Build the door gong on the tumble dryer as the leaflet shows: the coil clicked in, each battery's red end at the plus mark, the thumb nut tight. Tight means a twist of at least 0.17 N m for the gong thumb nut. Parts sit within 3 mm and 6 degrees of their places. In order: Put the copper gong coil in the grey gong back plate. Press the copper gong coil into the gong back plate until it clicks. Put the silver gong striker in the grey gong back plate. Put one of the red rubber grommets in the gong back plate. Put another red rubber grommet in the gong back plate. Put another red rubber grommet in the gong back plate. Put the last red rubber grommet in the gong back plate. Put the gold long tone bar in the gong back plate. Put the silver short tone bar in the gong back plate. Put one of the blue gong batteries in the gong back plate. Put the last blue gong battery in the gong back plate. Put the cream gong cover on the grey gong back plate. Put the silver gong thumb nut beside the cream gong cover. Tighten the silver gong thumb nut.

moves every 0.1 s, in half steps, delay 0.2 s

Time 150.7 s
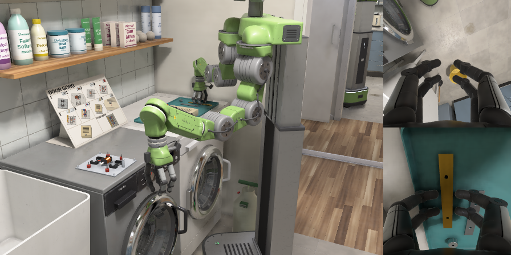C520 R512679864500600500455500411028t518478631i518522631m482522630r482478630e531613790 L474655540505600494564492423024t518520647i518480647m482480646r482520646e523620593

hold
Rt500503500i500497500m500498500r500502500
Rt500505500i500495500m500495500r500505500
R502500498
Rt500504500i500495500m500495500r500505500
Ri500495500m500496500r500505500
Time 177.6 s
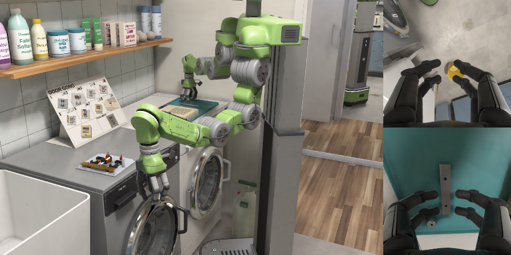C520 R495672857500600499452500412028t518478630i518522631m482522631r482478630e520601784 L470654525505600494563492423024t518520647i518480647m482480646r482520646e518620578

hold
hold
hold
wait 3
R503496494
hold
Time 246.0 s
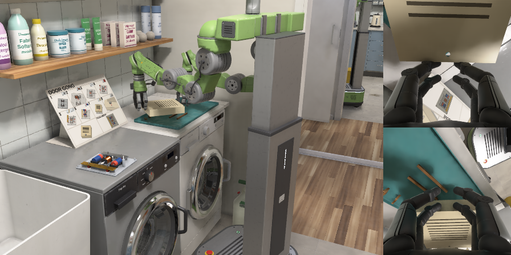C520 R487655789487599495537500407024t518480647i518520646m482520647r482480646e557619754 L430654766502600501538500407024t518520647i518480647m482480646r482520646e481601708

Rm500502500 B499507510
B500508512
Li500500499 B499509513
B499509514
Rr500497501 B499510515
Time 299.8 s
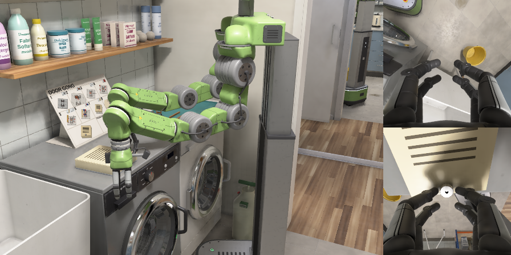C520 R432663628506600497536500593032t518476647i518524647m482524647r482477646e491613673 L445655533502600491514491401025t518520646i518480647m482480646r482520646e503617583

R496498516500384500500
R497498514500404500500e500472500 Le498502498
R497498510500430500500
R499498506500462500500
R502500504500486500500
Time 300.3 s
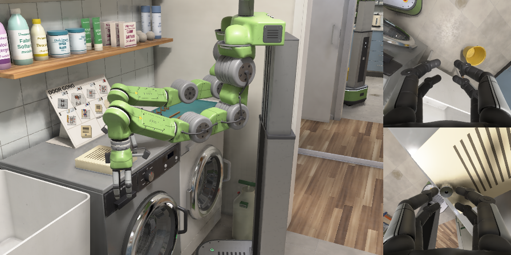C520 R432663632506600504439500580032t518476647i518524647m482524647r482477646e492607674 L445655533502600491514491401025t518520646i518480647m482480646r482520646e503617583

hold
hold
hold
Rt500505500i500495500m500495500r500505500
hold
Rt500505500i500495500m500495500
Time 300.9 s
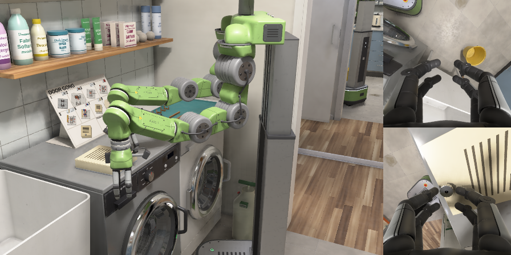C520 R431663633505600505426500568031t518476647i518524647m482524647r482477646e492605674 L445655533502600491514491401025t518520646i518480647m482480646r482520646e503617583

Rt500502500i500498500m500498500
Rt500504498i500494498m500495498r500505498
Rt500508497i500488496m500488496r500511496
R502498502t500513495i500481492m500482493r500518493
Rt500513495m500485494
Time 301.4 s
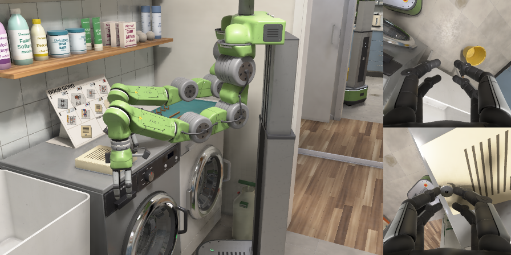C520 R431663633505600505427500568021t518481647i518519647m482518646r482482646e492605674 L445655533502600491514491401025t518520646i518480647m482480646r482520646e503617583

Rt500514495i500481492m500490496r500511496
Rt500515495
hold
Rt500514495r500507497
Rt500512495i500484494m500495498r500504498
Rt500510496i500486495m500498499r500502499
Rt500509497i500488496m500499500r500500501
Rt500508497i500489496m500501500r500499500
R504498500500512500500i500490497m500501501r500499501
R506498499500534500500t500507498i500491498m500502501r500498501
R507498495500562502500i500491497
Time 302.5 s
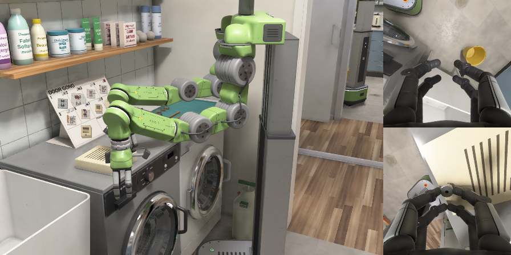C520 R431663633505600505427500568018t518483647i518517646m482507643r482493643e492605674 L445655533502600491514491401025t518520646i518480647m482480646r482520646e503617583

R507498491500592502500t500506498i500492497
R507500489500610500500t501505498i500493498m500503501r500497501
R503500486500616500500t501504498i500495498m500504501r500496501
R500498486500618500500i500496498m500504501r500495501
R498498486500618500500t500505498i500494498m500501500r500499500
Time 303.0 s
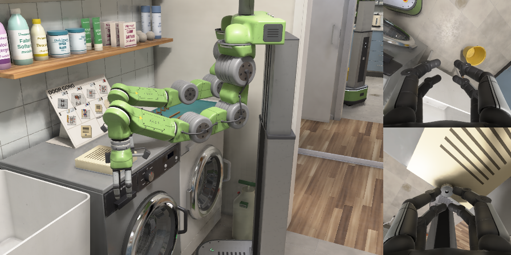C520 R433663630507600501482500598019t518482647i518517647m482509644r482491644e492609674 L445655533502600491514491401025t518520646i518480647m482480646r482520646e503617583

R493498487500618502500t500508497i500488496m500495498r500505498
R491498491500618502500t500512495i500482493m500489495r500512495
R489498493498618500500t500514495i500479492m500487495r500513495
R486498497498618500500
R486498499500616500500t500513495i500481492m500493497r500506497
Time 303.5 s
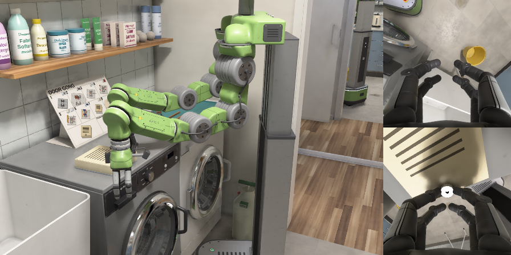C520 R431663626504600495579500561018t518483646i518517646m482508643r482492643e491615673 L445655533502600491514491401025t518520646i518480647m482480646r482520646e503617583

R486498502500616500500t500511496i500484494m500496498r500504498
R487498507500618502500t500508497i500487496m500499500r500501500
R489498509500618502500t500507498i500489497m500502501r500499501
R491500513500618500500t500506498i500491497m500503501r500498501
R492500515500616500500t500505498i500492497m500504501r500497501
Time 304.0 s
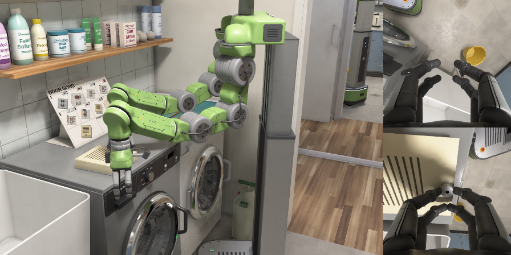C520 R426663626497600494591500458018t518484646i518518647m482506643r482493643e490619673 L445655533502600491514491401025t518520646i518480647m482480646r482520646e503617583

R494500515500616500500t500504498i500494498m500504501r500495501
R498498518500618500500t500503499i500495499m500504502
R502498518500618500500t500505499i500492498m500501501r500499501
R504500519500616500500t501509497i500487496m500494498r500506498
R508500517500618500500t501512495i500483493m500489495r500510495
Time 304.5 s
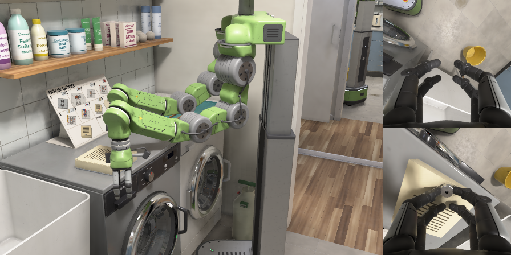C520 R424664629493600499516500401019t518482646i518518646m482510644r482490644e490621672 L445655533502600491514491401025t518520646i518480647m482480646r482520646e503617583

R512500515500618500500t500511496i500486495m500493497r500507497
R515498514500618500500t500508497i500489496m500499500r500501500
R517498510500616500500t500507498i500491497m500502501r500498501
R517500508500606500500t500506498i500492497m500503501r500498501
R514498503500584500500i500493498m500503501r500497501
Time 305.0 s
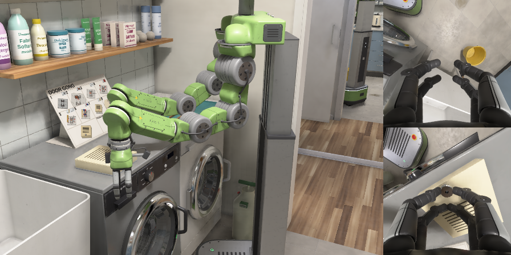C520 R426664633497600506414500449018t518483647i518517647m482507643r482493643e489622672 L445655533502600491514491401025t518520646i518480647m482480646r482520646e503617583

R510498503500554500500t500505498i500494498m500503501r500497501
R506498503500524500500
Rt500506498i500492497m500501500r500499500
Rt500508497i500489496m500497499r500503499
Rt500510497i500487496m500494498r500506498
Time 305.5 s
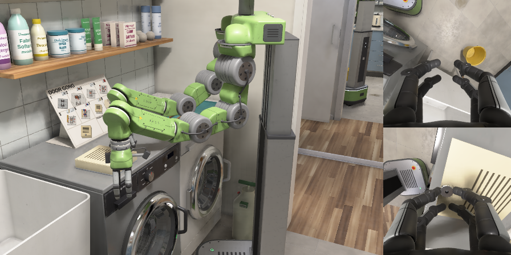C520 R429664634501600507401500512019t518482647i518518647m482510644r482490644e489623672 L445655533502600491514491401025t518520646i518480647m482480646r482520646e503617583

Rt500506498i500493498m500497499r500503499
Rt500501500i500499500m500502501r500498501
Rt500499500i500501500m500504501r500496501
Rt500498500i500502500m500505501r500495501
Rt500498500i500502500m500505501r500495501
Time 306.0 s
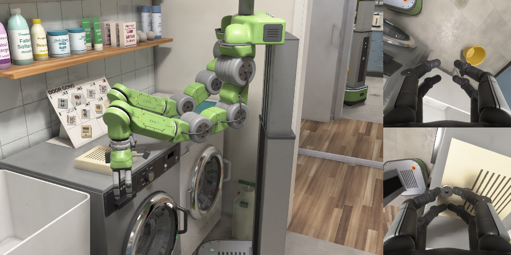C520 R429664634501600507401500511020t518482647i518518647m482508644r482492644e489623672 L445655533502600491514491401025t518520646i518480647m482480646r482520646e503617583

Rt500497499i500503499m500504500r500496500
Rt500495500i500505500m500509501r500491501
Rt500496500i500504500m500509501r500491501
Rt500498500m500508501r500492501
Rm500505501r500495501
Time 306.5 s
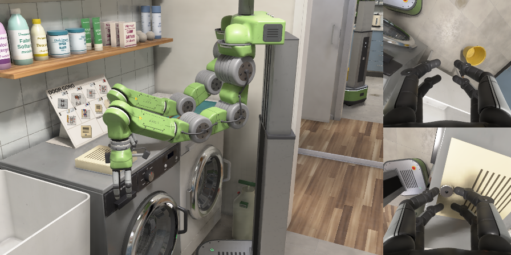C520 R429664634501600507401500511029t518477647i518522646m482517645r482483645e489623672 L445655533502600491514491401025t518520646i518480647m482480646r482520646e503617583

Rm500503501r500497501
hold
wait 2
R502498502500490500500
R498498502500468500500
R494498501500438500500
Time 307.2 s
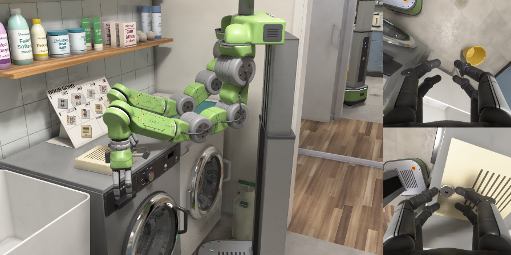C520 R429664634501600507401500511031t518476646i518524647m482523646r482477646e489623672 L445655533502600491514491401025t518520646i518480647m482480646r482520646e503617583

R490498499500408500500
R488498497500390500500
R488498495500384500500
R491496491498382502500
R495498489498382500500
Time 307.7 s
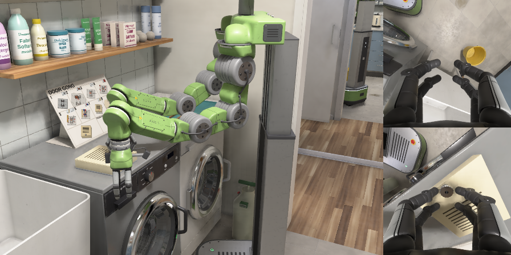C520 R426664633497600506414501449032t518476646i518524647m482523646r482477646e489622672 L445655533502600491514491401025t518520646i518480647m482480646r482520646e503617583

R497498488500384500500
R500498486500384502500
R504498484500382500500
R507498487500384500500
R511498489500384500500
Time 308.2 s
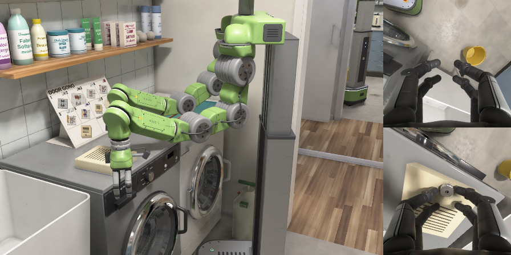C520 R424664629493600500505500400032t518476646i518524647m482523646r482477646e490621672 L445655533502600491514491401025t518520646i518480647m482480646r482520646e503617583

R515498492498384500500
R517498494498384500500
R517498496500382502500
R518498498500382500500
R518498502500384500500
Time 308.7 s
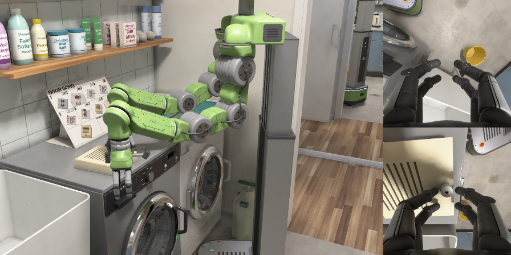C520 R427664626498600493595500468032t518476646i518524647m482523646r482477646e490619673 L445655533502600491514491401025t518520646i518480647m482480646r482520646e503617583

R517498508500384500500
R517500510500382500500
R515498512500382500500
R514498516500384500500
R510498517500382500500
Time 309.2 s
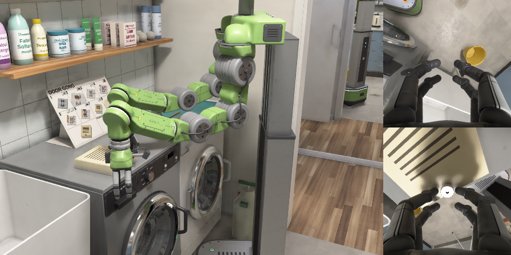C520 R431664626505600495573500569032t518476646i518524647m482523646r482477646e491616673 L445655533502600491514491401025t518520646i518480647m482480646r482520646e503617583

R506498519500382500500
R502498518500382500500
R498498518500384500500
R496498516500394500500
R497498514500416500500
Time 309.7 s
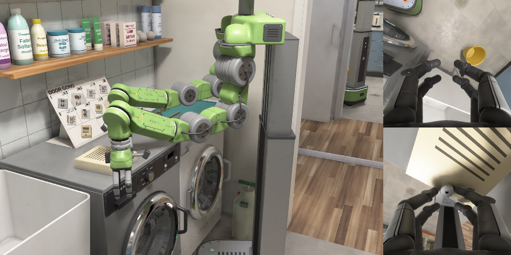C520 R433664630507600501483500599032t518476646i518524647m482523646r482477646e492610674 L445655533502600491514491401025t518520646i518480647m482480646r482520646e503617583

R499498510500446500500
R499498506500476500500
hold
hold
hold
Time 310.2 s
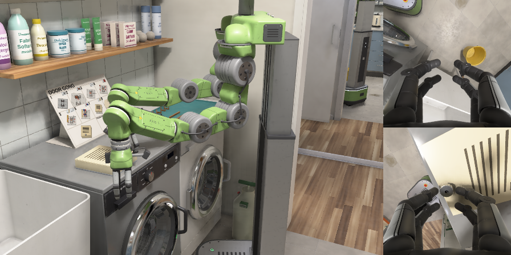C520 R431664633505600505427500568032t518476646i518524647m482523646r482477646e492607674 L445655533502600491514491401025t518520646i518480647m482480646r482520646e503617583

Rt500505500i500495500m500496500r500504500
hold
Ri500495500m500496500r500504500
Rt500504500i500495500m500496500r500504500
Rt500501500i500499500m500499500r500501500
Rt500505498i500493497m500494498r500506498
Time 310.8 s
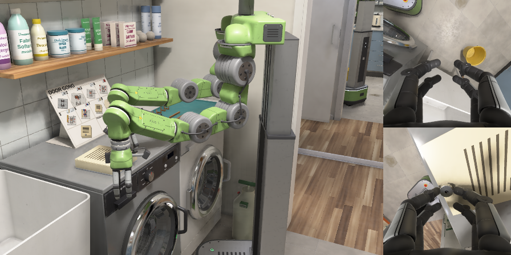C520 R431664633505600505427500568023t518480647i518519647m482520646r482480646e492607674 L445655533502600491514491401025t518520646i518480647m482480646r482520646e503617583

Rt500510496i500486494m500487495r500513495
Rt500514495i500481492m500482493r500518493
R502498500r500513495
Rt500514495i500481493m500491497r500509497
hold
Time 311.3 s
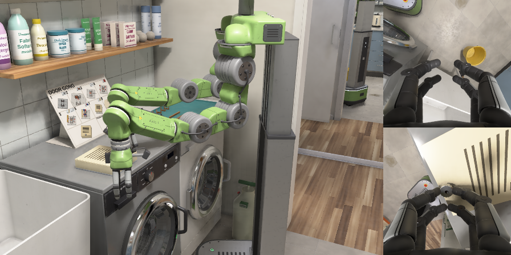C520 R431664633505600505427500568018t518482646i518516646m482506642r482494642e492607674 L445655533502600491514491401025t518520646i518480647m482480646r482520646e503617583

Rr500507497
Rm500494497r500506497
Rt500512496i500483494m500496498r500504498
Rt500511496i500485494m500497499r500503499
Rt500510496i500486495m500498499r500502499
R504498500500510500500t500509497i500487496m500499500r500501500
R506498499500532500500t500508497i500488496m500501500r500499500
R507500495500562500500i500489496
R507500491500592500500t501507497i500490496m500502500r500498500
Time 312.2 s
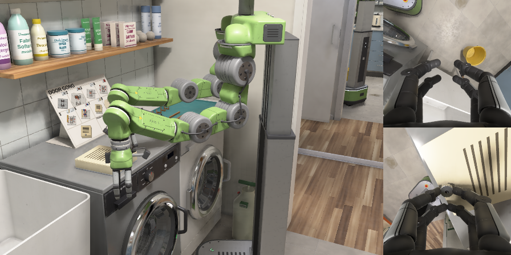C520 R432664633505600505431500572018t518483646i518517647m482507643r482493643e492607674 L445655533502600491514491401025t518520646i518480647m482480646r482520646e503617583

R507498487500610500500i500489496m500501500r500499500
R503498486500616500500t501509497i500487496m500498500r500502500
R500500486500616502500t500512496i500483494m500494498r500506498
R498500486500618502500t500513495i500480492m500492497r500508497
R495498487500618500500t500512495i500482493m500495497r500505497
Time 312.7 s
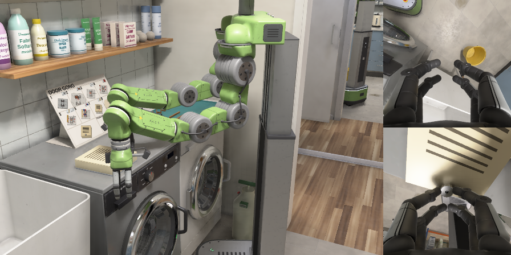C520 R433664629507600499515500599018t518483646i518517646m482507643r482492643e491611673 L445655533502600491514491401025t518520646i518480647m482480646r482520646e503617583

R491498491498618500500t500509497i500485495m500498499r500502499
R489500493498618500500t500508497i500488496m500501500r500499500
R488500497500616500500t500507498i500489497m500501501r500499501
R486500499500616500500m500502501r500498501
R486500502500618500500i500490496
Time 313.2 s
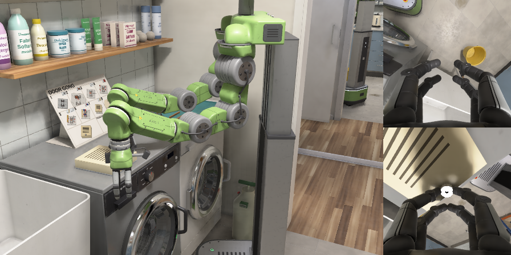C520 R430664626503600494591500542018t518483646i518517647m482507643r482493642e491617673 L445655533502600491514491401025t518520646i518480647m482480646r482520646e503617583

R487500507500618500500t500507497
R489500511500618500500t500506498i500492497m500502501r500498501
R491500513500618500500m500502501r500498501
R492498515500618500500t501508498i500490497m500499500r500501500
R496498518500616500500t501508497i500488496m500498499r500502499
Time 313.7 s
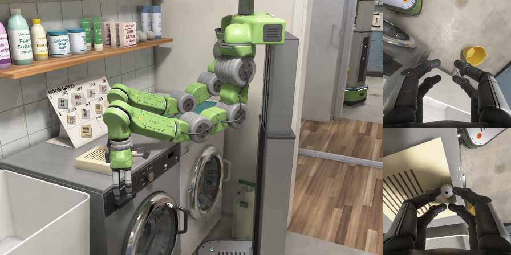C520 R425664626496600495573500431019t518482647i518517646m482509644r482491644e490620672 L445655533502600491514491401025t518520646i518480647m482480646r482520646e503617583

R498500518500616502500
R502500518500618500500t500506498i500490497m500500499r500499500
R508500519500618500500i500491497m500502500
R510500517500616500500i500490497m500501501
R512500515500618500500t500507497i500488496m500499500r500501499
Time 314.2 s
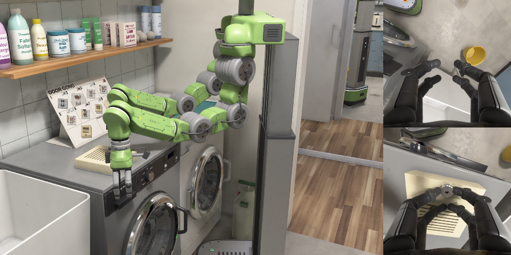C520 R424664631494600502473500404019t518483647i518517647m482508643r482492643e490622672 L445655533502600491514491401025t518520646i518480647m482480646r482520646e503617583

R515498514500618500500t501508497i500487495m500497499r500503499
R517500510500616500500
R517500506500604500500
R516498504500584500500
R512498503500556500500
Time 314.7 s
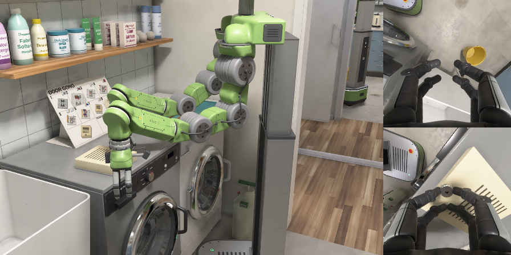C520 R427664634498600506402500478018t519483646i518517646m482507643r482493643e489623672 L445655533502600491514491401025t518520646i518480647m482480646r482520646e503617583

R506498503500526500500
hold
hold
Rt500506498i500490497m500499500r500501500
Rt500502499i500496499m500499500r500501500
Rt500499500i500501500m500501500r500499500
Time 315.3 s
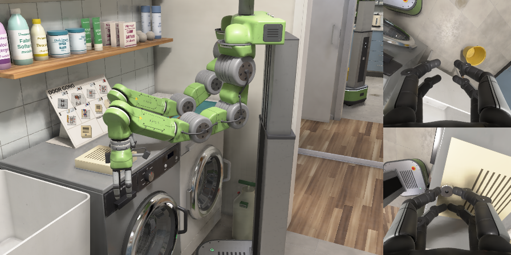C520 R429664634501600507401500512018t519483646i518517646m482507643r482493643e489623672 L445655533502600491514491401025t518520646i518480647m482480646r482520646e503617583

Rt500499500i500501500
Rt500499500i500502500m500502500r500497500
Rt500498500i500502500m500503500r500497500
Rt500495500i500505500m500508501r500493501
Rt500495500m500511502r500489502
R504498502t500497500m500511503r500489503
Rm500508502r500491502
Rm500505502r500495502
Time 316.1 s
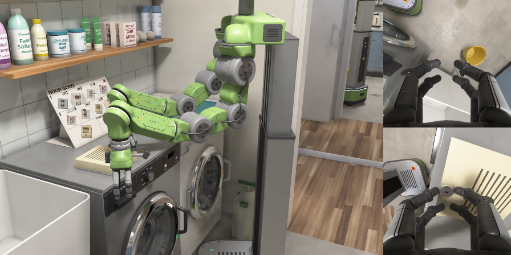C520 R429664634501600507401500512030t519477647i518522647m482514644r482486644e489623672 L445655533502600491514491401025t518520646i518480647m482480646r482520646e503617583

Rm500503501r500497501
hold
hold
R502498502500498500500m500501500
R500498502500478500500
R496498502500452500500
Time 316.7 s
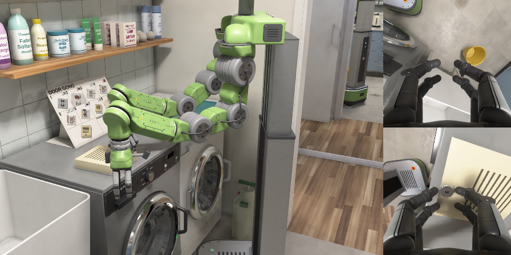C520 R429664634501600507401500512032t519476647i518524647m482523647r482477647e489623672 L445655533502600491514491401025t518520646i518480647m482480646r482520646e503617583

R492498501500422500500
R488498499500398500500
R488498495500386500500
R491498491500384500500
R493498489500382500500
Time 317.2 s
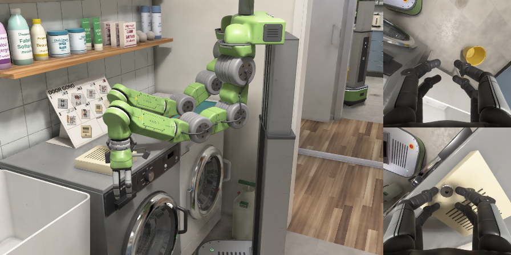C520 R426664633497600506409500459032t519476647i518524647m482524647r482477647e489622672 L445655533502600491514491401025t518520646i518480647m482480646r482520646e503617583

R495498487500382500500
R500498486500384500500
R501498486498384500500
R505498487498384500500
R509498489500384502500
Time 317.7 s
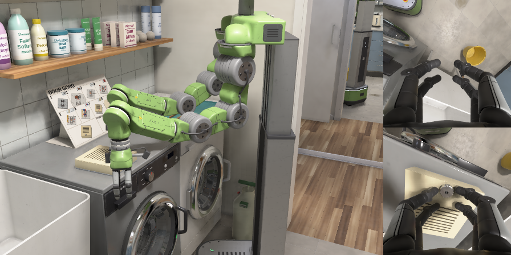C520 R424664629493600500505501400032t519476647i518524647m482524647r482477647e490621672 L445655533502600491514491401025t518520646i518480647m482480646r482520646e503617583

R513498489500382502500
R515498492500382500500
R517498494500384500500
R519498496500384500500
R520498502500382500500
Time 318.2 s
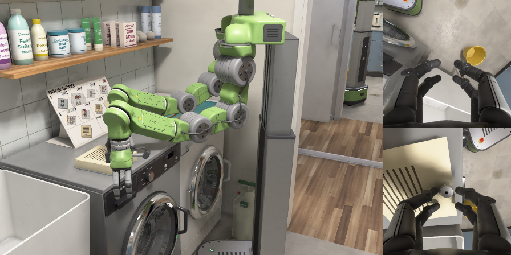C520 R426664626496600495586500448032t519476647i518524647m482524647r482477647e490620672 L445655533502600491514491401025t518520646i518480647m482480646r482520646e503617583

R517498506500382500500
R517498508500384500500
R517498510500384500500
R515498514500382500500
R510498517500382500500
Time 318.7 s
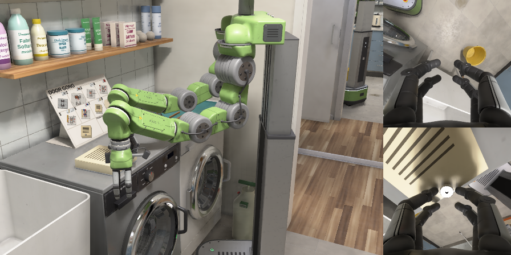C520 R431664626504600495580500560032t519476647i518524647m482524647r482477647e491617673 L445655533502600491514491401025t518520646i518480647m482480646r482520646e503617583

R506498519500382500500
R504498519500384500500
R502498518500384500500
R498498518500384500500
R496498516500404500500
